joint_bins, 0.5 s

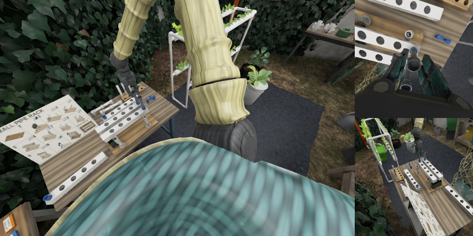R joints 137 29 9 109 -49 -38 36, 694 -351 277, 0 -1 -100, -12 -99 1, 35. Torso joints 797. Base. Camera 93 -57 853, 34 -44 -83, -80 -60 0

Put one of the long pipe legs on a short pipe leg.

130 135 136 103 140 102 107 81 127 128 128 128
